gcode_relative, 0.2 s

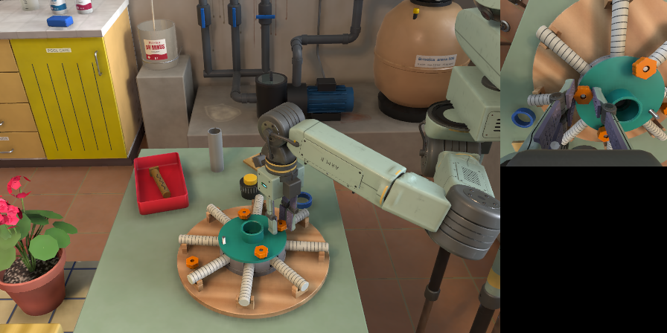R 612 137 88, 0 0 -100, 79 61 0, 26. Base. Camera 626 929 775, 5 -83 -56, -100 -4 -2

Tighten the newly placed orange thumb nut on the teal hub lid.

G91 G1 X-0.3 Y-0.2 Z-0.1 A0.0 B0.0 C-25.8 S22.7
